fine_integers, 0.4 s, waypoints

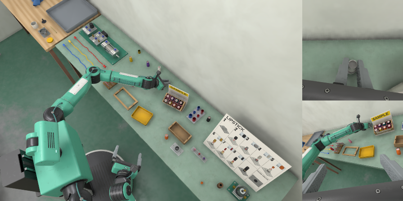R 391 -154 408, 44 79 -43, 70 -60 -39, 110. L 853 313 40, 81 3 -58, 4 -100 0, 17. Base. Camera 443 -468 1490, 14 43 -89, 90 -43 -7
39122,-15375,40818,-20690,-6546,-9986,11000,85271,31284,4031,-27777,-646,-14279,1674,0,0,0

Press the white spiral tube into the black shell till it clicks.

39093,-15378,40834,-20686,-6553,-10000,11000,81777,30281,9224,-27847,-396,-14321,14,11,-23,-3
